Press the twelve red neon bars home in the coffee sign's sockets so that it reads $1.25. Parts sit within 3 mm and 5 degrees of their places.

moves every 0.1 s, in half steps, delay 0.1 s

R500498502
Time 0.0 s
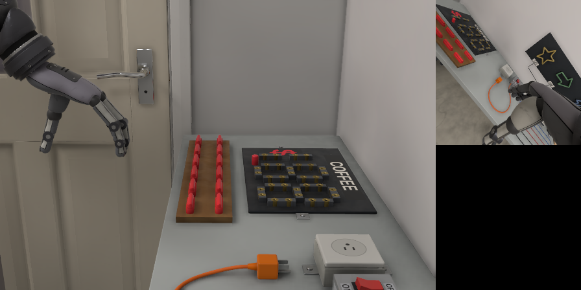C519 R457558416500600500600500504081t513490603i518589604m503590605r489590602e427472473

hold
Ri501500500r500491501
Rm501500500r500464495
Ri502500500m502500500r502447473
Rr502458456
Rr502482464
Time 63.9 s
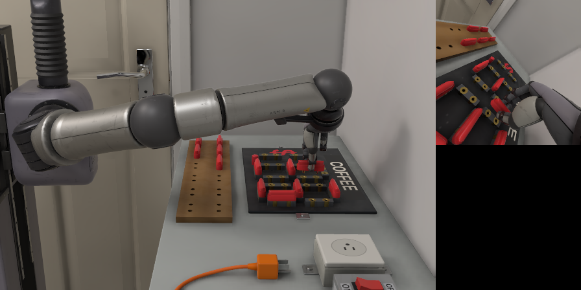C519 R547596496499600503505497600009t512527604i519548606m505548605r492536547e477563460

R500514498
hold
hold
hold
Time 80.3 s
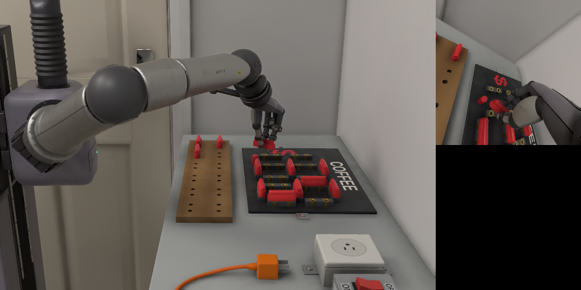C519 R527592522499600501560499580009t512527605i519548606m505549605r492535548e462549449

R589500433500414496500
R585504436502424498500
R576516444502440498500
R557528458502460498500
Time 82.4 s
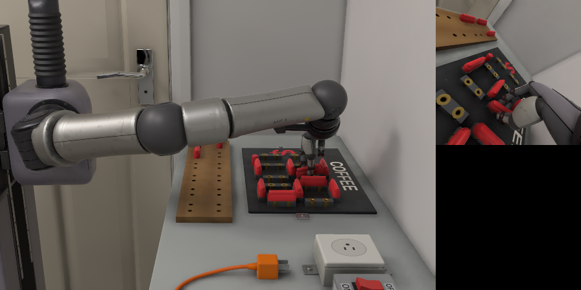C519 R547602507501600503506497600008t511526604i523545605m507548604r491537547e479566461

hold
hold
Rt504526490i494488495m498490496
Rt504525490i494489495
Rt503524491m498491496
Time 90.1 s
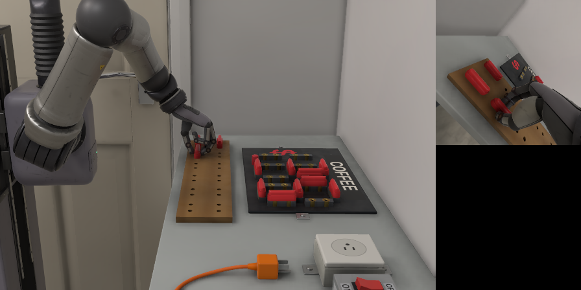C519 R489604542500600500600500500013t513525604i520551605m506551605r492534555e453524476

Rt500502500i499499500m500499500
Rt501510497i498497498m499497498r500500499
Rt502519494i498494497m499494496r500500497
R500498500t502520493i499492497m499492496
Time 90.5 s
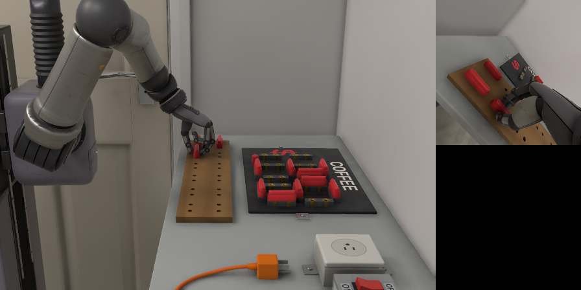C519 R489604542500600500600500500011t513525604i520549605m505549605r492534555e453524476

R500484500i499491496
R502466500500498500500r500500498
R513446495502480500500m500491496r500500498
R527436489502456500500i498491497r500500498e496530419
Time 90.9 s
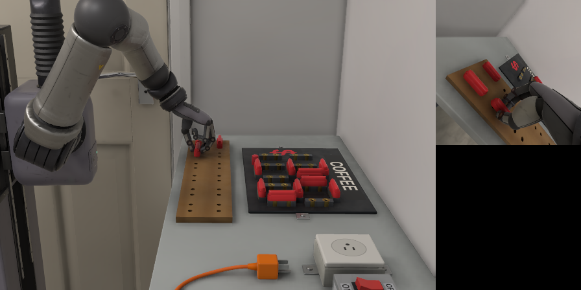C519 R489602542500600500600500500009t513527604i520549605m505549605r492534552e452523475

R548448479502436498500e508552398
R565468473500426498500t501518493r500500498e520570400
R572486469500422498500e527582410
R574494469500418498500
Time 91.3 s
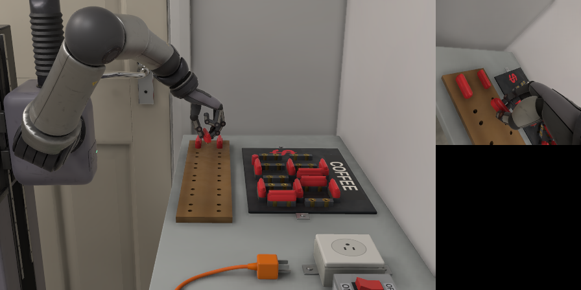C519 R496593539500600501595500531009t513528604i520549605m505549605r492534550e453530460

R572498469500418498500r499501498
R572500469500418496500
R572500469502418496500
R574500469502418496500
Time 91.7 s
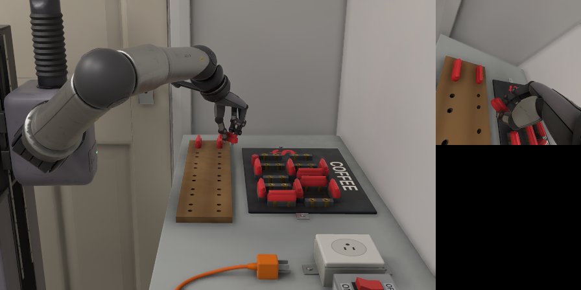C519 R508593533500600501570499571009t513528604i520549605m505549605r491535548e458545449

R580500468502418496500
R582502466500420496500e563562529
R578512470500432498500
R567524473500448498500
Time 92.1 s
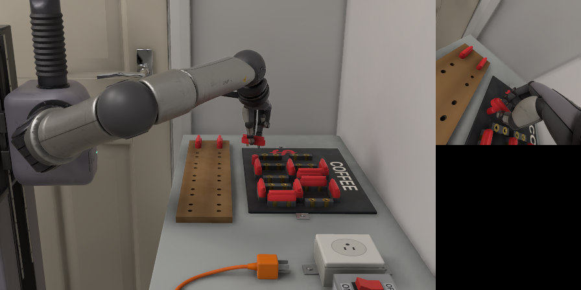C519 R522593527500600502530498596009t513528604i520549605m505549605r491535547e467556450

R544534482500470498500
R521538492
R504528498
hold
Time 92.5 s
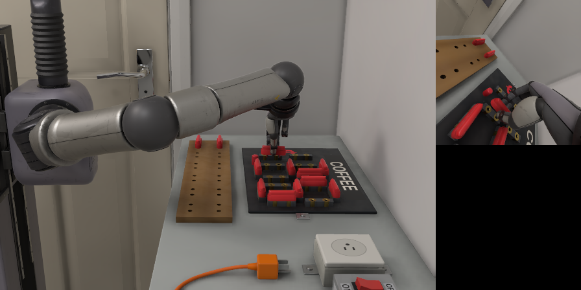C519 R531598524500600503507497600009t513528604i520549605m505549605r491535547e474562455

hold
hold
hold
hold
Rt500517494r500501500
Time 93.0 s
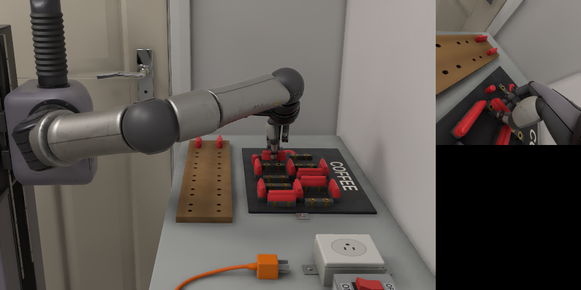C519 R531600523500600503507497600009t513528604i520549605m505549605r491535547e474563454

hold
R498496502
hold
hold
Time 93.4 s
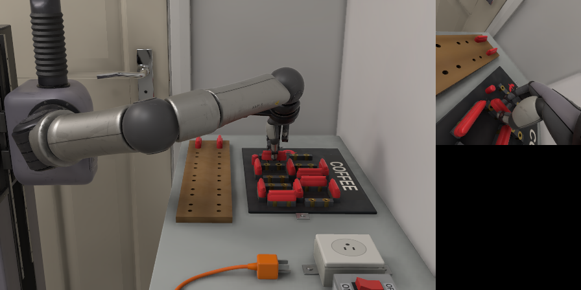C519 R531600523500600503507497600009t512527604i520549605m505549605r491536547e474563454

hold
R496504504500492500500
R495508506500484500500
R497518506
R500524504
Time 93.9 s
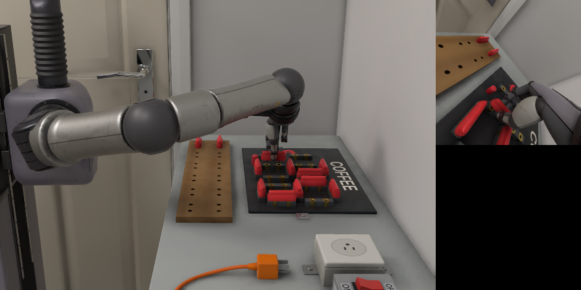C519 R530600524500600503503497600009t512527604i520549605m505549605r491536547e474563455

R498522502
hold
hold
hold
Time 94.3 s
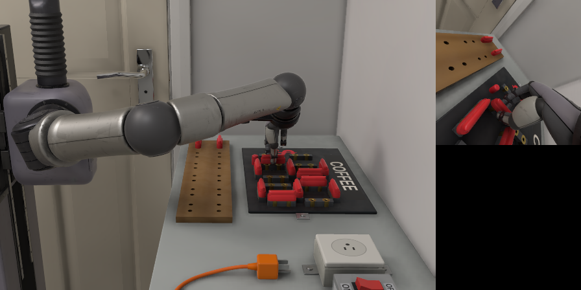C519 R530602524500600503500497600009t512527604i520549605m505549605r491536547e475564455

hold
R500510502t502521491i499490496m499490495
R500514502t503528487i498487495m499487493
R500520502t504529486
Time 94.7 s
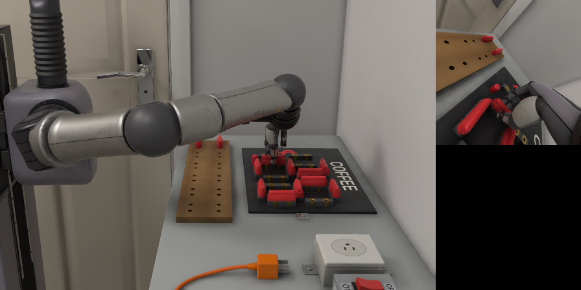C519 R530603524500600503500497600008t512527604i520549605m505548605r491536547e475564455

R502528502i497487494m499486492
Rm498486493
hold
R500510502i497486494
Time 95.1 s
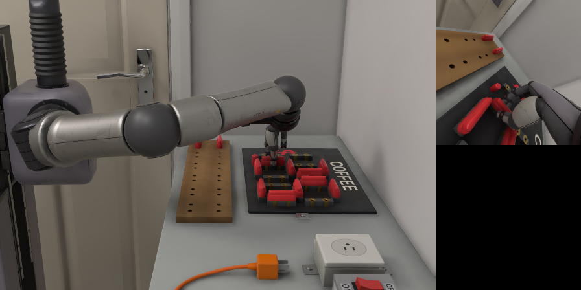C519 R530604524501600503500497600008t513528604i520548604m506548604r491536547e475565455

R500496502
R502494502
hold
hold
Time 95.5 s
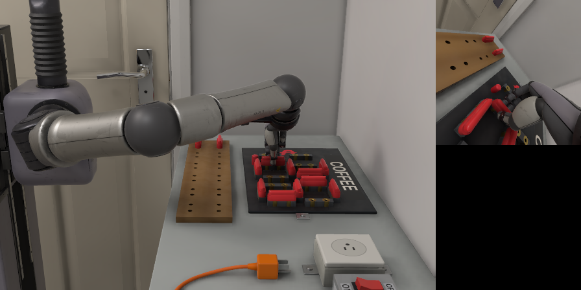C519 R530603524500600503499497600008t511527604i518548605m501548604r491536547e475564455

hold
R500498502t502516494i500493497m502492496
Rt500501500i500499500m500499500
Rt500499500i500502500m500501500
R500492500t500498500i499503500m499503500
R500472500t500497500i499504500m499504500
R495452506500504500500t501495500i500506500m500507500r500499502
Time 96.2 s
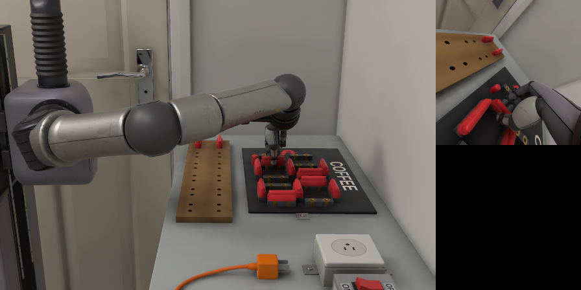C519 R530603524500600503500497600014t511525604i518551605m501551605r491536547e474564455

R479450524500520500500t501496500i501505500m502506500r500499504e488476495
R463462544498542500500t501498500i502504500m503504500r500499504e477468486
R452480559498562500500r500499505
R447490565500576500500m503501500r500499504
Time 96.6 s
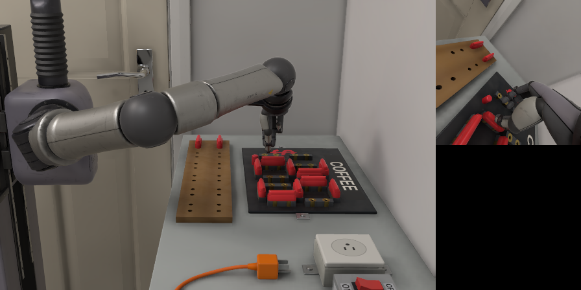C519 R527595528500600502515498599023t512521604i519557605m503557605r491535551e473560454

R447496567500580500500
R447498565502582502500r500500502
R449498561502584502500e465406549
R452500559500584502500i501501500e465402571
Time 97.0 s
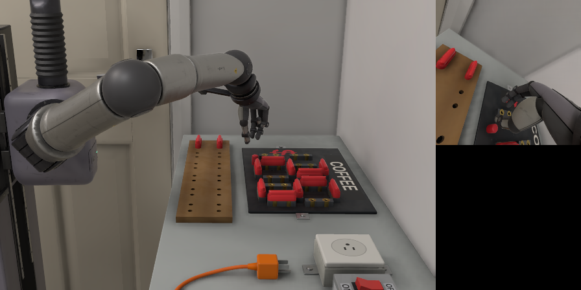C519 R518595539501600501558499582024t512521604i519557605m505558605r491534555e467548455

R454500560500584502500e462402593
R454500560500586500500e460408611
R449500563500586500500
R447502565500584500500
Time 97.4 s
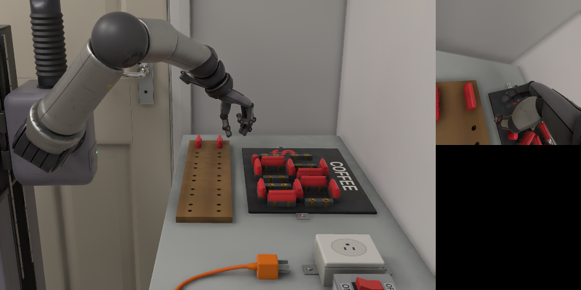C519 R510595549500600500590500544025t512521604i520558605m505558605r491534555e460531469

R452514559500574500500t501500500
R461526550500560500500
R477528532502538500500
R488520517
